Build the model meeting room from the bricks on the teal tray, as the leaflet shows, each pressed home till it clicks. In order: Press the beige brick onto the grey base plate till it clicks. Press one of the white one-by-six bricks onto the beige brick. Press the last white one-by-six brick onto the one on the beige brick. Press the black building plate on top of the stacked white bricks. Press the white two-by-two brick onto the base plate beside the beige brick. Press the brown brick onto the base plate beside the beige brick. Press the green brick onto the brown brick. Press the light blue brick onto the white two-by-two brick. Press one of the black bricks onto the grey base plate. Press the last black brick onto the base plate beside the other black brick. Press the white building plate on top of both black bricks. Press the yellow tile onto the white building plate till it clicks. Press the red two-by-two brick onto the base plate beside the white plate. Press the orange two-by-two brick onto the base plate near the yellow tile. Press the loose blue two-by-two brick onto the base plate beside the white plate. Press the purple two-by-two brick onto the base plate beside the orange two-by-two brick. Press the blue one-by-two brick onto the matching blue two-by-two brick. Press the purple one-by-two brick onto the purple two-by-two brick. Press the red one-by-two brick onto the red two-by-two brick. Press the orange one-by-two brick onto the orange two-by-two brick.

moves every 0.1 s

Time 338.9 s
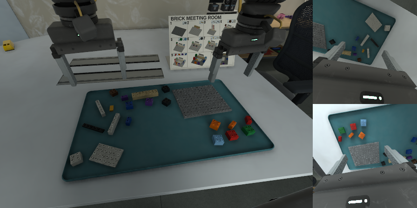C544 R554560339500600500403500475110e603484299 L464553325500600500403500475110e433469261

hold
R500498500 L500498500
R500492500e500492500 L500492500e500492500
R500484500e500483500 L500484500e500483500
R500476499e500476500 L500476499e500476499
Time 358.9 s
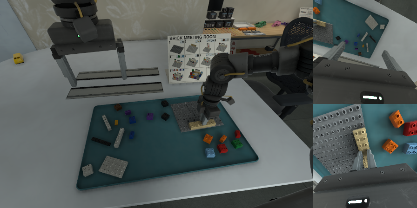C544 R556637358501600498520498402014e604541335 L464553325500600501403500475110e433470263

R500519500492500499500
hold
hold
R501519500498500500500
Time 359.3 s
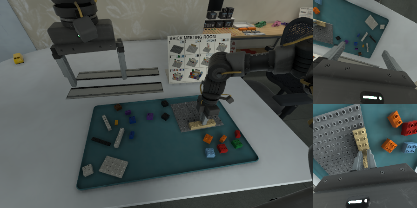C544 R556637358501600495520494402014e602541337 L464553325500600501403500475110e433470263

R501515500499500500500
R501511500500500500500
R500506500502500501500
R500503500503500501500
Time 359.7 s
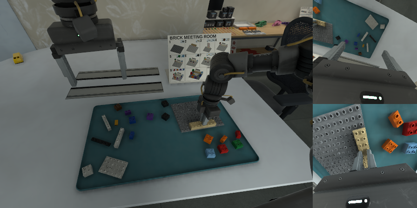C544 R556637357501600498520498402014e604541334 L464553325500600500403500475110e433469262

R500501500503500501500
R500500500
hold
hold
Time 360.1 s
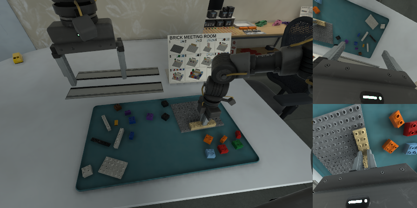C544 R556637357500600500520500402014e605541333 L464552325500600500403500475110e433469261

R497491500500498500520e497491500 L491503498500496500500
R492482499500495500500 L482506495500492500500
R477479496500489500500 L471508491500486500500e472502498
R460485492500485500500 L462510488500483500500e461505500
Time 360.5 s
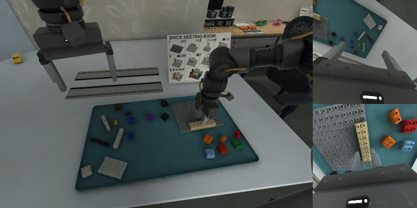C544 R550630356500600500530500404034e602536334 L456554322500600500408500462110e427469261

R447492490500482500500 L456512488500480500500e453509502
R442497490500480499500 L455513489500480500500e451512502
R442501490500480499500 L457513489500480500500e451515501
R443502490500480500500 L458513488500480500500e452517500
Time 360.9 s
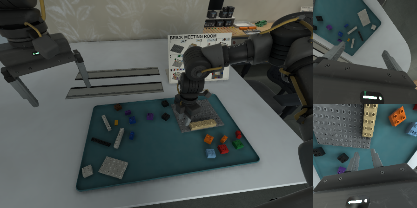C544 R528629352501600500554500416034e585534340 L440559318501600500422501438110e409474261

R444502490500480501500 L459512487500479500500e455517498
R444501489500480501500 L459511487500480501500e458518495
R443501489500480500500 L458512487499480501500e461519494
R442501489500480500500 L457513488499480500500
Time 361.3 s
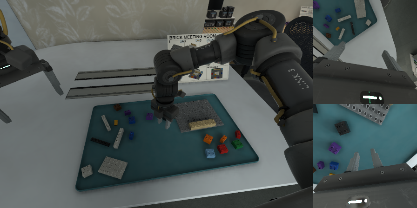C544 R505630348501600500575500434034e562534343 L422564313500600500443500418110e390481259

R443501490500480500500 L457512489500480500500
R443502490500480501500 L458512488500480500500
R443501490500480501500e446500490 L460511488500480501500
R444501489500480501500e445499486 L462511488500481501500
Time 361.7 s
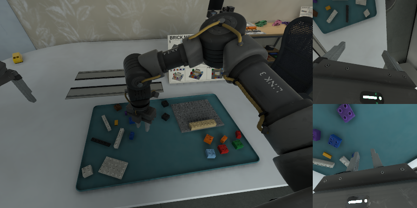C544 R482630344500600500591500458034e540535341 L406569308500600500468500405110e378487253

R444501490500480500500 L469509490500484501500
R446501490500481500500 L477507493500488500500
R455501492500484500500 L487503497
R467501494501488501500 L496501499500498500500
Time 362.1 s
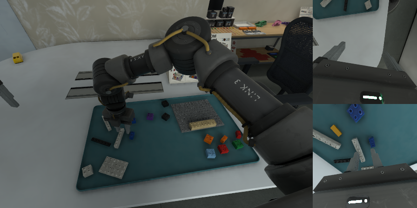C544 R463631340501600499598499481034e520535333 L397572306500600500481500402110e373490249

R480501497501493501500
R489500498500496501500
R496500499
L500500500
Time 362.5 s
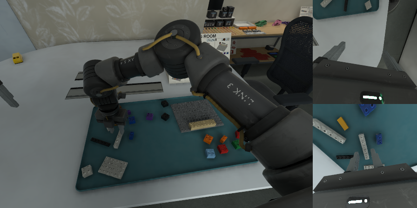C544 R457631339500600500599500486034e513536330 L397571306500600500481500402110e372490249

hold
hold
hold
R500509500
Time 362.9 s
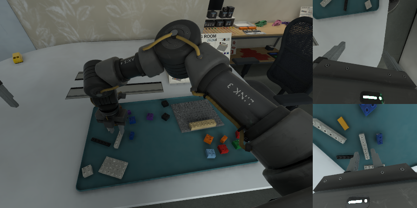C544 R458631339500600500599500486034e514536330 L397572306500600500481500402110e372490249

R499518500
R499524499
R499522500
R499517500 L500500500
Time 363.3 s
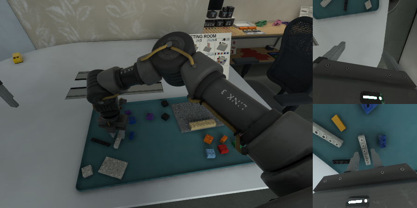C544 R457640339500600499599500486034e512542330 L397572306500600500481500402110e372490249

R500511500
R501506500
hold
hold
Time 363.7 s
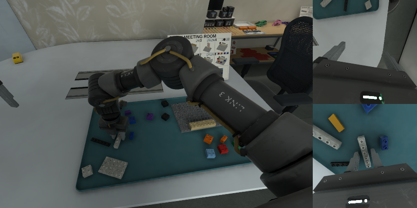C544 R457642339500600500599500486034e511545330 L397571306500600500481500402110e372490249

R500499500500500500466
hold
hold
hold
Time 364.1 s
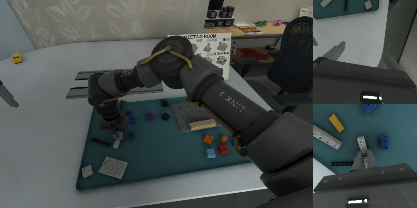C544 R457642339500600499599500486015e512544330 L397572306500600500481500402110e372490249

hold
hold
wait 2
R500490500
R501479500
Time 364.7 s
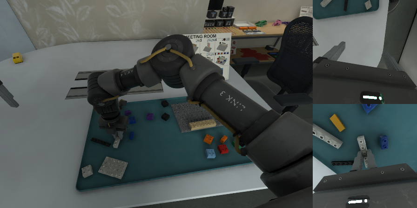C544 R457639339500600500599500486014e512544330 L397572306500600500481500402110e372490249

R506471501501504500500
R514470501500508500500e516476505
R530476504500512500500
R544484507499516500500
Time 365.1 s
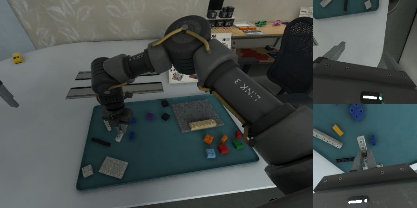C544 R465629340500600501597500474014e519535333 L397572306500600500481500402110e372490249

R554493509499518500500
R556496510499518500500
R556498509500518499500
R555498508500519499500e552497511
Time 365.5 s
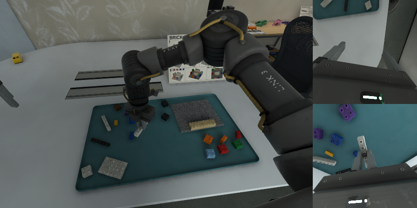C544 R487627344500600500587500450014e540533340 L397571306500600500481500402110e371490248

R555498507500519499500e553497508
R555498508500518500500e554498505
R555499508500518500500e554499502
R556498509499519500500e553497498
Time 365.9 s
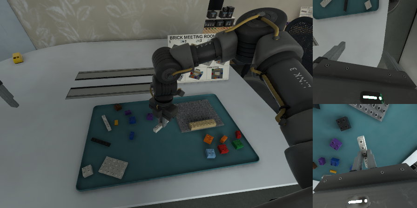C544 R509627347500600500571501430014e562533343 L397572306500600500481500402110e372490249

R556498509499519500500
R555498509500518500500
R555498508500518499500
R556498508500519499500
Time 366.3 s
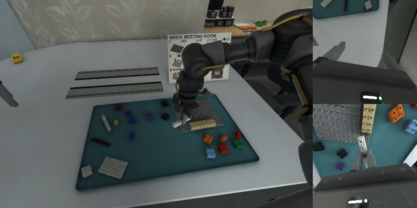C544 R531626351500600500550500414014e584532340 L397571306500600500481500402110e372490249

R555499508500519499500
R553501508500518500500e546501483
R549507508500517500500
R541513507500515500500
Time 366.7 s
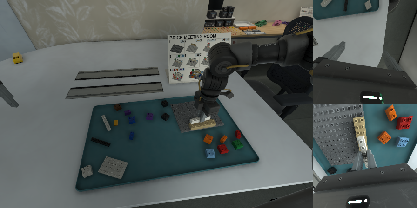C544 R552627354500600500527500404014e602534333 L397571306500600500481500402110e372490249

R525518504500510499500
R511518502500506499500
R501514500
R499509500
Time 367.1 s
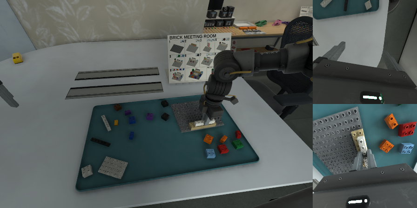C544 R557634355500600500520500402014e607539332 L397571306500600500481500402110e372490249

R499504500
hold
hold
hold
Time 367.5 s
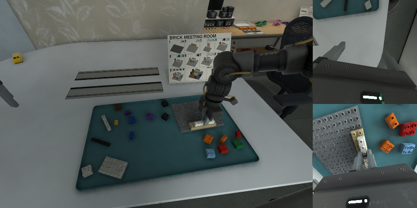C544 R556634355500600500520500402014e606540333 L397571306500600500481500402110e372490249

hold
hold
hold
hold
R500504500
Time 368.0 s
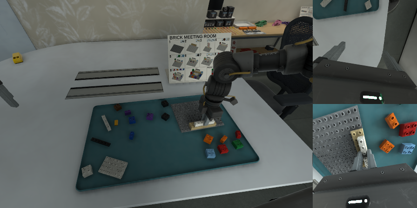C544 R557635355500600500520500402014e606540332 L397571306500600500481500402110e372490249

R500508500
R500511500
R500513500
R500512500
R500511500
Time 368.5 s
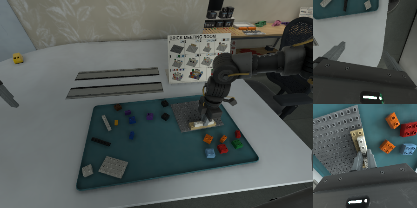C544 R557636356500600501520501402014e606541334 L397572306500600500481500402110e372491250

R500506500
R501502500
R500501500
hold
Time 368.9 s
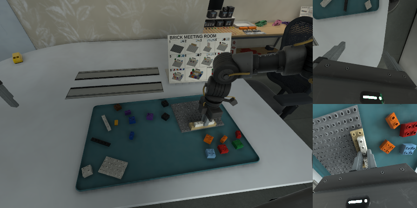C544 R557635355501600500520500402014e607540332 L397571306500600500481500402110e372490249

hold
R500501500500500500512
hold
hold
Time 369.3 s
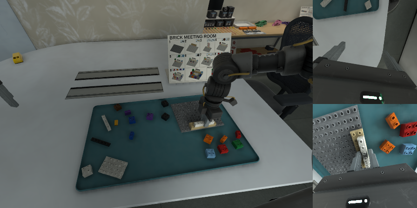C544 R557636355501600500520500402026e606540333 L397571306500600500481500402110e372490249

hold
R500498500
R500488499
R499478500500499500508
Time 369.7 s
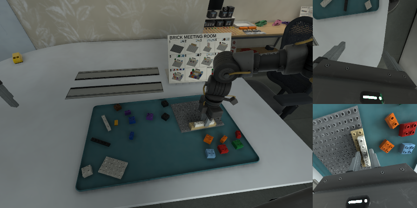C544 R556633355500600500520500402033e606540332 L397571306500600500481500402110e372490249

R493474502500493500500
R486476505500486500500e490482502
R478483509500482500500e479484507
R472489512500480500500
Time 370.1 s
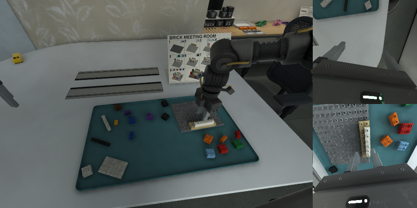C544 R550625357500600500538500408034e603533333 L397571306500600500481500402110e372490249

R469494512500480500500
R468496512500480500500
R468498512500480500500
R468499512500480500500
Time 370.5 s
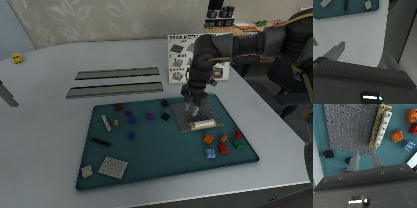C544 R538623362500600500563500422034e590531338 L397571306500600500481500402110e372490249

R468499512500480500500
R468499512500480500500
R468499512500480501500
R469499512500480501500
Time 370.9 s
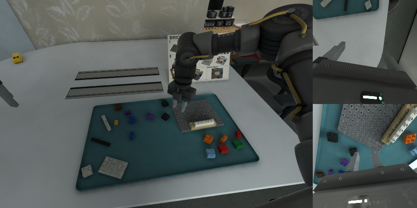C544 R525623367500600499582500443034e577530341 L397571306500600500481500402110e372490249

R469499512500480500500e465495503
R469498513501480500500
R468498513501480500500
R468499512500480500500
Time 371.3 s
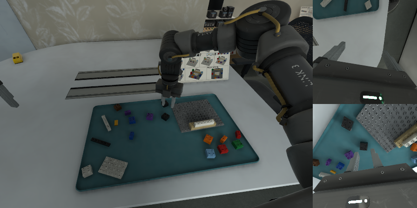C544 R512622372500600500595500468034e562529342 L397572306500600500481500402110e372490249

R468499512500480500500
R469498512500480500500
R469498512501480500500
R469499512501480501500
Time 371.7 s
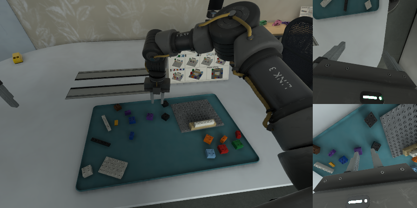C544 R499622377501600500600499496034e547530341 L397572306500600500481500402110e372490249

R469499512500480501500
R471499511500481500500
R475499510501485500500
R482499507501489500500e477509494
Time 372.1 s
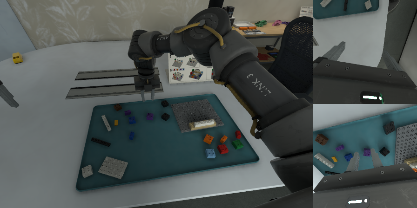C544 R488621381500600500598500520034e532532338 L397572306500600500481500402110e372490249

R491499504
R497500501500498500500
hold
hold
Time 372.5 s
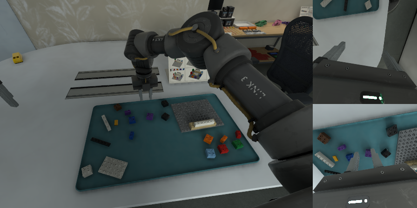C544 R487621382500600500597500523034e528534337 L397571306500600500481500402110e372490249

hold
B499500504
B497500517
B495500534
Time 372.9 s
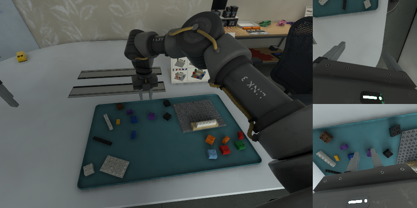C544 R487621382500600500597500523034e529534336 L397571306500600500481500402110e372490250

R498498498 L498500497 B493500551
R496498497 B491499561
L497500496 B490499568
B490499565
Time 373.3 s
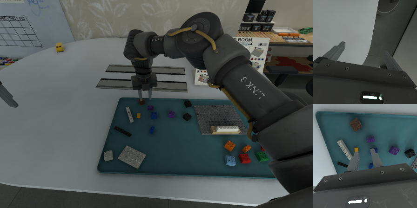C544 R486621382500600500597500523034e531534336 L397571306500600500481500402110e373490253

L501499499 B491499559
B493500546
L504499502 B495500531
R504501502 B497500514
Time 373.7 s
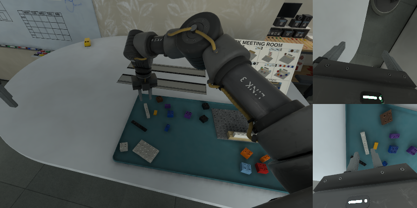C544 R486621382501600500597499523034e528534337 L397571306500600500481500402110e372490250

R503501502 L503500504
L502500503
hold
hold
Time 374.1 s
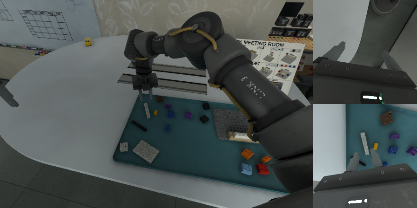C544 R487621382500600500597500523034e528534336 L397571306500600500481500402110e372490248

hold
R500508499
R502516500
R503522501
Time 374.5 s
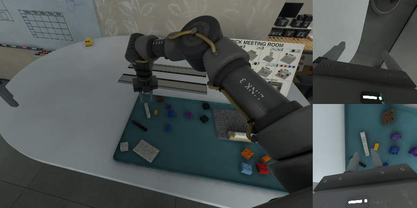C544 R487625382501600500597500523034e528536337 L397571306500600500481500402110e372490249

R503519502
R502515500e502513503
R501509499e503511503
R500504499
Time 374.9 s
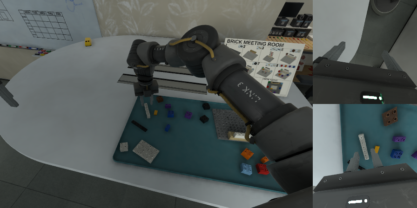C544 R488631382500600500597500523034e529541338 L397571306500600500481500402110e372490249

hold
hold
hold
R499509500
R499518499500501500500
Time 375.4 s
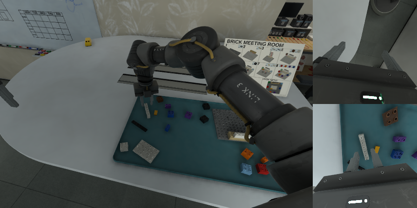C544 R488632382500600500597500523034e528542338 L397571306500600500481500402110e372490249

R499524498
R500522499
R500518500
R500512500
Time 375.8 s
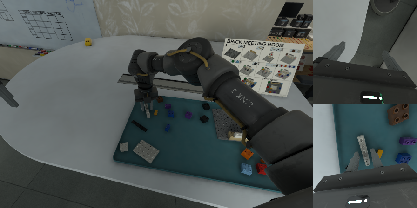C544 R487641382501600500598500522034e527549338 L397571306500600500481500402110e372490249

hold
hold
hold
R500500500500500501466
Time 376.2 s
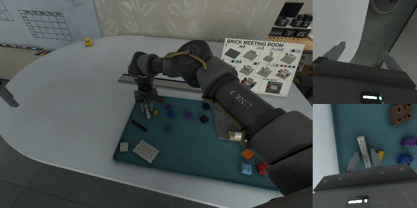C544 R487642382500600500598500522034e527550338 L397571306500600500481500402110e372490249

hold
R501500500500500500500
hold
hold
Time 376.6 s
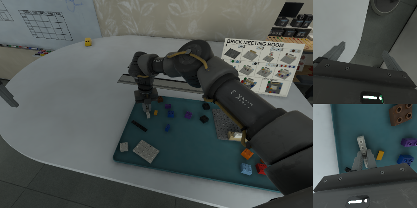C544 R487642382500600500598500522014e527550338 L397571306500600500481500402110e372490249

hold
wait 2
R500490500
R503479499500498500500
R514473495500494500500
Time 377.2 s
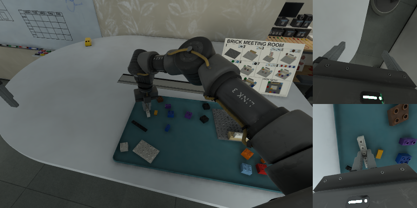C544 R488638381500600500597500523014e528547339 L397571306500600500481500402110e372490249

R527475489500490500500
R541481483500487500500
R550488480499485500500
R554493479499484500500
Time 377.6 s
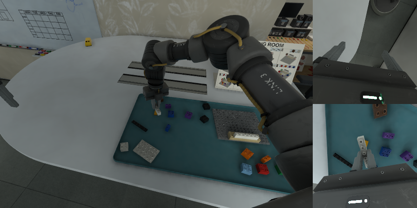C544 R502630376500600501592499539014e548536342 L397571306500600500481500402110e372490249

R553495479499484500500
R553495478499484500500e556483496
R552495478499484500500e554486493
R553495478499484500500e558494491
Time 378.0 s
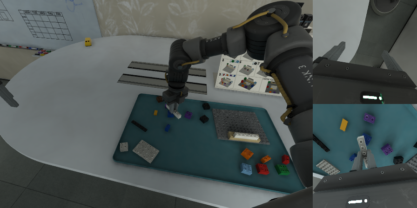C544 R523628367500600500581500558014e571529341 L397571306500600500481500402110e372490249

R553495478500484500500e557499489
R554495479500484500500
R554495479499484499500
R553495479499485499500e553504480
